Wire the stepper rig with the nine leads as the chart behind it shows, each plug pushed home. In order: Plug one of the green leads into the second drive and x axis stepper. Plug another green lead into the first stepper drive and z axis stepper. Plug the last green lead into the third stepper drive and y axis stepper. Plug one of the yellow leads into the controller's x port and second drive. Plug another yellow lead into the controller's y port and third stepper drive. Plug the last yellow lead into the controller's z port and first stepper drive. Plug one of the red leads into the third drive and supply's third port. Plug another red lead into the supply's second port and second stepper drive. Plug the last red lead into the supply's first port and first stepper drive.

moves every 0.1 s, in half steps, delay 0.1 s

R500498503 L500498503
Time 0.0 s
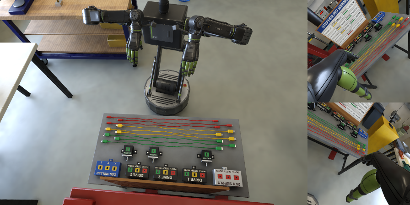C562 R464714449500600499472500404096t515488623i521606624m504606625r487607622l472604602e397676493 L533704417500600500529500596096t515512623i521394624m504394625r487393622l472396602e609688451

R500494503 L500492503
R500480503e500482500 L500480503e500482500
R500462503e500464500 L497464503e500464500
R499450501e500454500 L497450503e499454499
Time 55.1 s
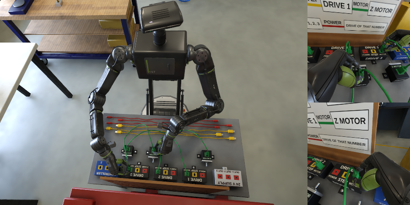C562 R447768291566575497498498400006t516532624i516560625m507545562r490543556l478542551e398742391 L485766317433575501491491599004t510467624i517440626m507455563r490457555l478458551e576755380

R501522501t501522492i503478491 L501526501
R501528501t501525490i504475489 L501528501
R501532501t501529488i505472487 L501532501
R501532504t501532486i507469484 L504530502
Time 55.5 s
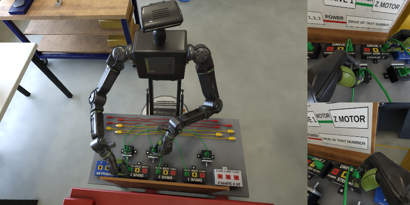C562 R447769291567574496498497400005t518532624i515560625m507545562r490543556l478542551e399743391 L485768316433574502488486598004t511467624i517441626m507455563r490457555l478458551e575756380

R498528504t500535483i507466481 L504532504
R500528506t501534484 L502530506
R504526507 L501530507
R505526506 L498530504
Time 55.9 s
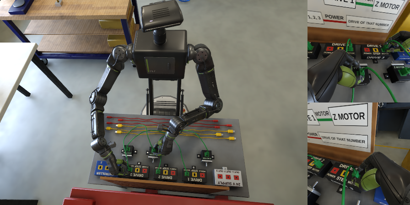C562 R447771291567574496498496400005t519533624i516559625m507545562r490543556l478542551e399744391 L485768316432573501488487598004t512467625i517440626m507455563r490457555l478458551e575756380

R505524503 L497528503
R504516502 L498518504
R503508503 L500510503
R503506503 L500510503
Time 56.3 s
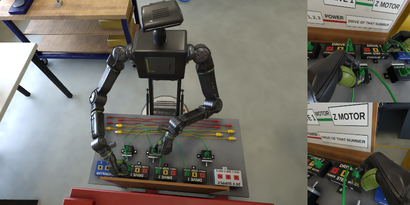C562 R447771291567575496498497400005t519532624i516559625m507545562r490543556l478542551e399744391 L485768316433574501488487598004t512467624i517440626m507455563r490457555l478458551e575756380

hold
L501510504
hold
R503506503t501527489i505473488
R503502503t500510497i501490497 L501504504t507471488i504527487m500500502r500501502l501501502
R503498503t500499500i500501500 L501498504t505491496i501507496m500501503r500501504l501501503
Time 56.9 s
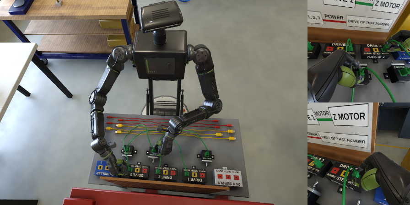C562 R447770291566575497498498400005t518532624i516559625m507545562r490543556l478542551e399743391 L485768316433574502487486598004t511467624i517441626m507455563r490457555l478458551e574756380

R503498503t500497500i500503500 Lt504506500i499493500m499501509r500502508l501503506
Rt500496500i500505500 Lt504508500i498491500m500501506r500501505l501502507
Rt499494500i500507500m500499505r500498503l501498502 L503496503t504508500i498491500m500500503
R500492503t498495500m500499504r500497504l501497504 L504492502t501505500i499496500m500500502r500500502l500500503
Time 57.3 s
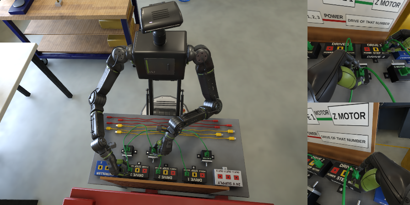C562 R447771291566575498498499400010t518529624i516563625m507545562r490543556l478542551e399743391 L484768316434575503487485598011t514471624i516435625m506456570r490459562l479461557e574756380

R487480503t498498500m500499507r500498507l500499504 L517478501t500501500r500500502
R473464503t498500500m500500506l500499502 L533460501i500501500m500500502r500500502
R467446505500500503500i499500500m500500506r500499503l500500502 L541438504500502497500m500500502r500500502
R468434509500500506500m500499503r500500502 L543422510501502492500m500500502r500501501e527460471
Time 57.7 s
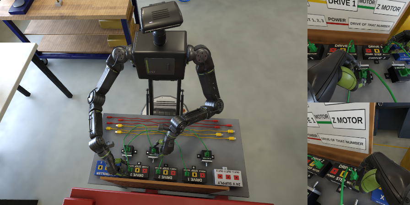C562 R444767291566575497498498400016t516525624i516569625m507544570r490540563l478540555e397742391 L488764316434575502487485598017t515476624i515430625m506456572r490459565l479461560e577754379

R469420514499500508500m499500502r500500502l501500502 L544412514499502487500r500501501e525452465
R472416520502500511500 L550414517500504484500e526450466
R477424528503500519500r500500502l500500502 L567430518500506482500
R482442540503500527500m500500501r500500501l500500502 L584452519500506476500
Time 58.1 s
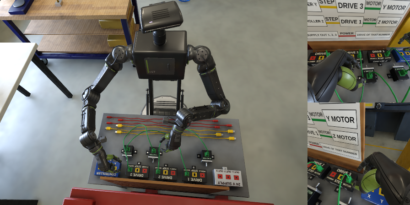C562 R437751294561579497498499400016t516525624i515569625m506543573r490540565l479539557e390734392 L498747319440580503488487598016t515475624i515431625m506457574r490460566l479461560e583745373

R490466546502500530500 L594476521500506473500
R496486549502500530500 L599490522500506473500
R501500550504498531500 L601498520500506473500
R503506548505498533500 L599498519500506470500
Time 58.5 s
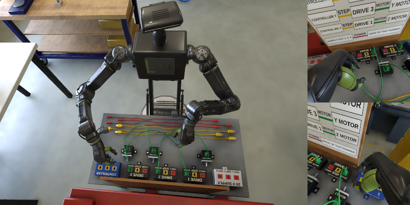C562 R433744303543590499497500400016t516525624i515569625m506543574r490540566l478539559e384728394 L518741323456590505490490599016t515475624i515431625m506457574r490460566l479461560e595737374

R503510546504500531500 L598500517500506470500
R503510546502500533500 L599500519499506472500
R504510547502500533500 L598500520499506472500
R504512547505500533500 L596500522500506470500
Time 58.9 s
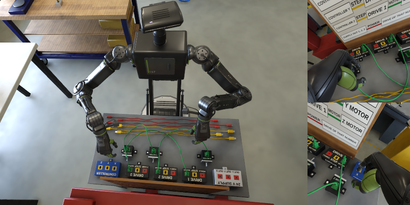C562 R433746313520598501497501400016t516525624i515569625m506543574r490540566l478539559e382725396 L540741327477597506492492599016t515475624i515431625m506457574r490460566l479461560e609729382

R503512546505500533500 L596500522500506470500
R503512546504500531500 L598500520499506472500
R503512546504500531500 L597502519499506472500
R503512546504500531500 L595502520499506472500
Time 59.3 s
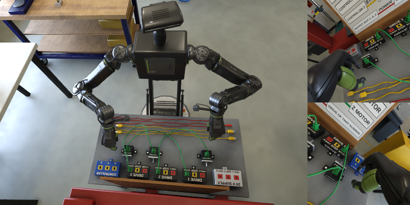C562 R432749323496600503496503400016t516525624i515569625m506543574r490540566l478539559e382724396 L562742331499600506495494600016t515475624i515431625m506457574r490460566l479461560e621720394

R503512546504500531500e507496486 L589506520499506469500
R501514547504500534500 L584514517499506466500
R500514545504500534500 L566522511499508466500
R500516545504500531500 L549528507499508466500
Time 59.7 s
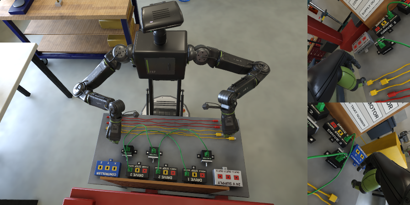C562 R432752333471596505495504400016t516525624i515569625m506543574r490540566l478539559e383724393 L583744335522597505498496600016t515475624i515431625m506457574r490460566l479461560e629709407

R501518547504500531500e517504483 L532536503499506463500
R503520546504500531500e512474471 L523540501499506463500
R505524539504500529500e510436457 L515542502498508467500
R502528536503500527500e515414447 L513544502499508469500
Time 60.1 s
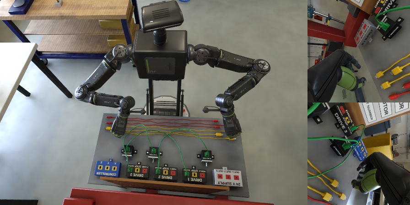C562 R432756343449586507493505400016t516525624i515569625m506543574r490540566l478539559e386723389 L593751335548588503502496600016t515475624i515431625m506457574r490460566l479461560e629710408

R500540530504500529500e531420441 L510552502498506467500
R499558523505502530500e555444435 L505568503499506466500
R499562514504502529500e563472442 L501572501499506469500
R498558507504500523500e554496458 L497568503499506474500
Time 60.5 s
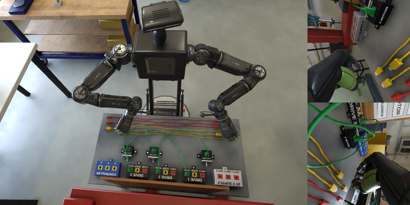C562 R431765348432573509492505400016t516525624i515569625m506543574r490540566l478539559e393707376 L596763335567574499506495600016t515475624i515431625m506457574r490460566l479461560e626719406

R498540504503500513500e535506477 L496544504498504483500
R498516504501500504500e518502490 L496516504
Re504502499
hold
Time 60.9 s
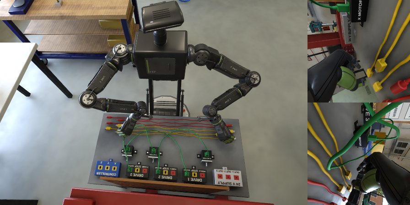C562 R431773349424564510491505401016t516525624i515569625m506543574r490540566l478539559e401707370 L596773335576564497508495600016t515475624i515431625m506457574r490460566l479461560e623727405

hold
hold
R499500501
R496500501
L497498500
